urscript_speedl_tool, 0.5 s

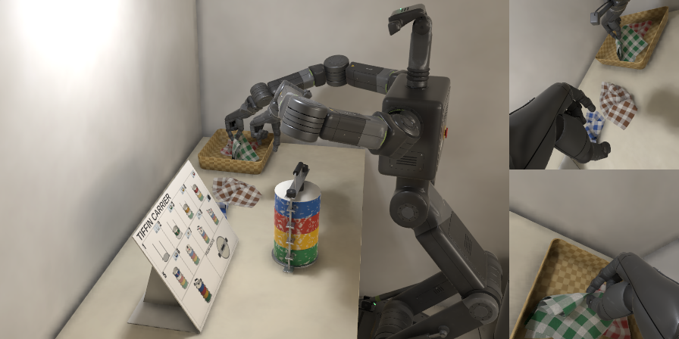R -81 841 1991, -3 100 2, -88 -4 47, 0, tips 12 39 123, 18 52 125, 6 45 63, -10 43 56, -22 42 51. L 40 707 1620, 0 100 0, 68 0 -73, 36, tips 15 -12 125, 15 -82 126, 6 -44 74, -10 -40 66, -21 -39 60. Base. Camera 954, 0 44 90, 100 0 0

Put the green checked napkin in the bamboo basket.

speedl(in_tool([-0.003, 0.028, 0.028, 0.03, 0.00, 0.42]), a=5) # right
rq_move(255) # right
set_thumb([0.000, 0.000, 0.000]) # right
set_index([0.000, 0.000, 0.000]) # right
set_middle([0.000, 0.000, 0.000]) # right
set_ring([0.000, 0.000, 0.000]) # right
set_little([0.000, 0.000, 0.000]) # right
speedl(in_tool([0.000, 0.000, 0.000, 0.00, 0.00, 0.00]), a=5) # left
rq_move(159) # left
set_thumb([0.000, 0.000, 0.000]) # left
set_index([0.000, 0.000, 0.000]) # left
set_middle([0.000, 0.000, 0.000]) # left
set_ring([0.000, 0.000, 0.000]) # left
set_little([0.000, 0.000, 0.000]) # left
set_base([0.000, 0.000, 0.000])
